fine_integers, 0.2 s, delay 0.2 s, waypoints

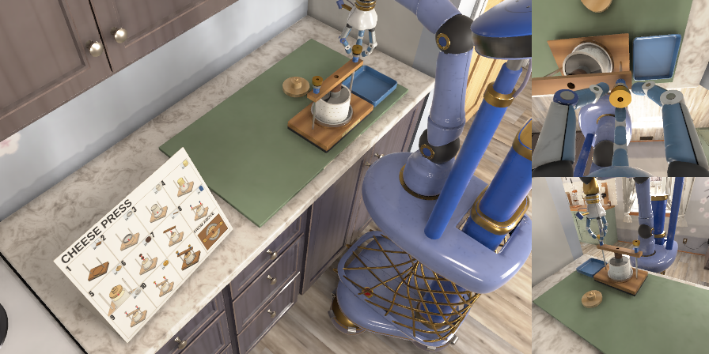R 435 -97 262, 0 1 -100, -56 -83 -1, 38, tips 0 -27 147, 23 14 147, -24 14 147. Base. Camera -229 1039 1231, 43 -45 -78, -74 -68 -1
43531,-9676,26195,-29940,9236,43,3842,0,-2711,14667,2342,1377,14693,-2369,1366,14708,0,0,0

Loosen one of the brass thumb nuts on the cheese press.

43532,-9678,26174,-26589,16708,75,2906,0,-2211,14667,1842,1077,14693,-1869,1066,14708,27,43,-7
